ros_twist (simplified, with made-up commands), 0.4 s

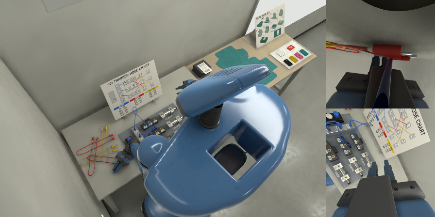R 434 -280 342, 60 30 -74, 79 -37 50, 22. L 374 311 19, -13 83 -55, -99 -15 0, 11. Base. Camera -169 431 1586, 38 -37 -85, -65 -76 4

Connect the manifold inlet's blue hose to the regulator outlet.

right_twist: {linear: {x: 0.000, y: 0.000, z: 0.000}, angular: {x: 0.00, y: 0.00, z: 0.00}}
right_gripper: {position: 0.022}
left_twist: {linear: {x: -0.008, y: 0.003, z: 0.019}, angular: {x: 0.00, y: 0.00, z: 0.00}}
left_gripper: {position: 0.000}
cmd_vel: {linear: {x: 0.000, y: 0.000}, angular: {z: 0.000}}
